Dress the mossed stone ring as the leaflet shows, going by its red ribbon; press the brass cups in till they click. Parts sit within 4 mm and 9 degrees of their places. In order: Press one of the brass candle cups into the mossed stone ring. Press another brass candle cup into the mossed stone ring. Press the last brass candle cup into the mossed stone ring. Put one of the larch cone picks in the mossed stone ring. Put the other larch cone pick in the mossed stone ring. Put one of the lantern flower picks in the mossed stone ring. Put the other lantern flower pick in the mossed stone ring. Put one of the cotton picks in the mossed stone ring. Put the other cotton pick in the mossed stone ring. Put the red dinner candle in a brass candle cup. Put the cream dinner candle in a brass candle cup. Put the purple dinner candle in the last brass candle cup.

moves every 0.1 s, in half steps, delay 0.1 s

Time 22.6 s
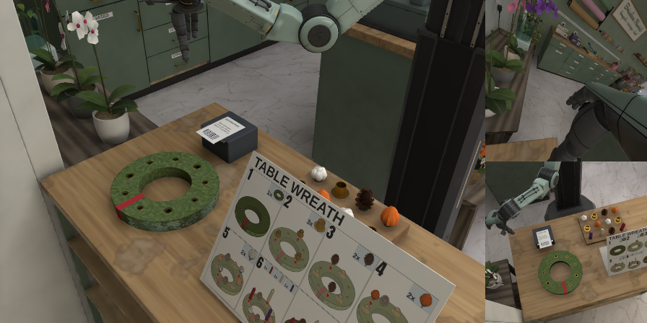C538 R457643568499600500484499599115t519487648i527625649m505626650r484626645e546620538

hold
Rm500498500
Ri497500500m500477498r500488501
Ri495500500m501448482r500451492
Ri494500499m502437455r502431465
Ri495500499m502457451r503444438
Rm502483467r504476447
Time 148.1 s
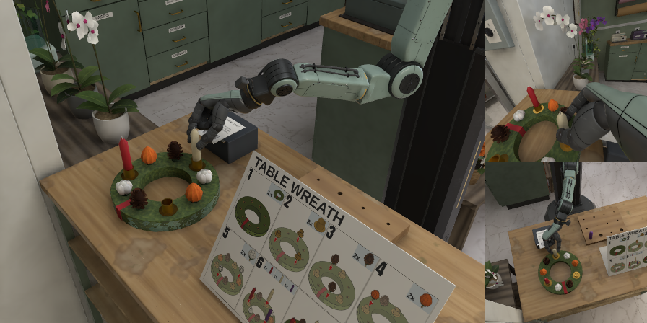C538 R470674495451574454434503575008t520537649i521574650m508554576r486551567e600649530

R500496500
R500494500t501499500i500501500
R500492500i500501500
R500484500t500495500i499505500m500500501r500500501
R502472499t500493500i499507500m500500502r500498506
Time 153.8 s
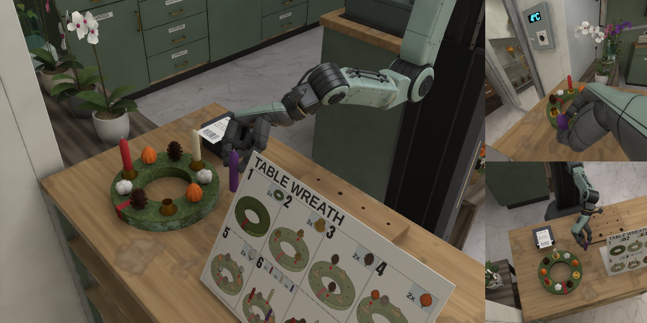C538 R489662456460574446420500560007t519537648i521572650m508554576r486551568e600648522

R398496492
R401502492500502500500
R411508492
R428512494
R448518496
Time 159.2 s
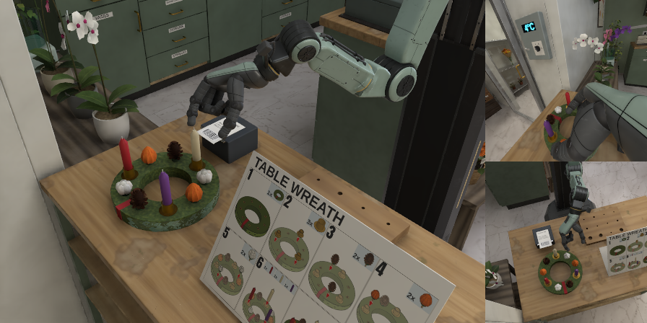C538 R480644466461573445421504561046t519511648i519600650m508552589r487548579e593646521

done
